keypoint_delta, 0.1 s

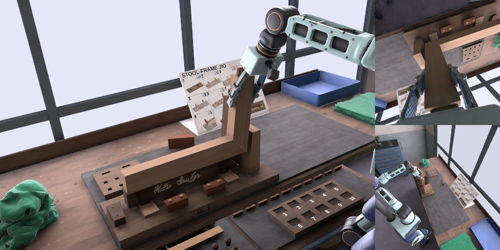R 141 403 1006, -33 88 34, -87 -14 -48, 62. Base. Camera 731, -3 43 90, 100 7 0

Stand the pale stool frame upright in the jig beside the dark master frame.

R504523504483500490506498503 B500500500
